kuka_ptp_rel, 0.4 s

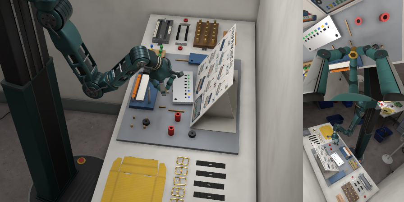R joints -8 15 125 34 -100 153, 453 136 160, 9 15 -99, -58 -80 -17, 16, tips 0 -16 151, 14 8 151, -14 8 151. Torso joints 741. Base. Camera 964 -1134 1358, -30 67 -68, 92 40 -2

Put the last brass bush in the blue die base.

PTP_REL {A1 -3.56, A2 -6.11, A3 8.38, A4 8.78, A5 -6.14, A6 -5.29}
GRIP(1.1)
